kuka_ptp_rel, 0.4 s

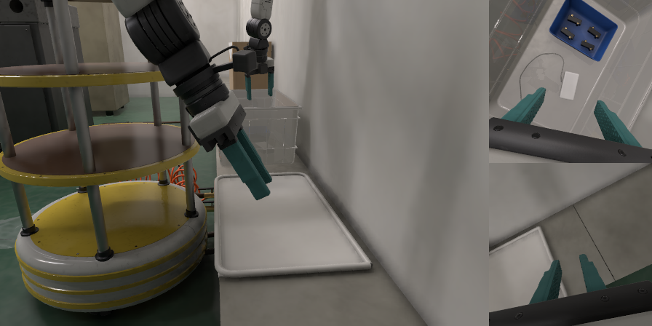R joints 26 88 22 81 21 -5 98, 690 -110 247, 39 33 -86, 53 -84 -8, 32. L joints 69 70 -13 103 4 -11 76, 130 619 257, -12 20 -97, 49 87 11, 84. Camera 977 -490 450, -61 72 -33, 77 64 -1

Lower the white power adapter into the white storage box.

L: PTP_REL {A1 -1.00, A2 -8.29, A3 -1.46, A4 7.94, A5 -5.06, A6 0.36, A7 3.74}
